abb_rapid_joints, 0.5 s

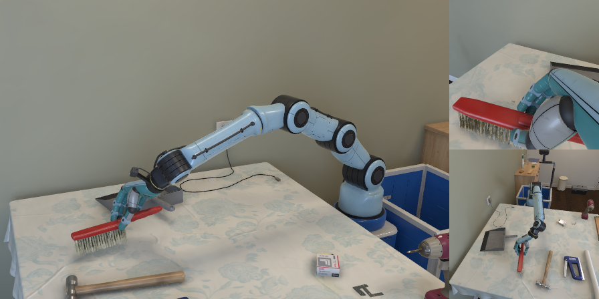R joints -11 45 9 53 -48 59 126, 1193 51 89, 47 5 -88, 10 -99 0, 30, tips 18 31 148, 25 79 149, 5 79 148, -15 74 145, -33 76 130. Camera 1496 1452 815, -39 -86 -33, -91 41 1
MoveAbsJ [-11.2,45.3,9.0,52.8,-48.0,59.0,125.7], vmax, fine, tool0;
g_MoveTo 30.2;
Set_thumb [17.9,31.0,147.7];
Set_index [24.8,78.7,149.2];
Set_middle [4.9,79.4,148.3];
Set_ring [-14.8,74.3,144.8];
Set_little [-33.0,75.8,130.0];

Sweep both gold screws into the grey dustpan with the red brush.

MoveAbsJ [-8.9,45.4,10.5,53.8,-49.1,55.5,126.4], vmax, fine, tool0;
g_MoveTo 15.1;
Set_thumb [20.8,57.7,139.1];
Set_index [23.9,61.3,143.2];
Set_middle [5.6,71.0,146.3];
Set_little [-32.9,75.7,130.0];
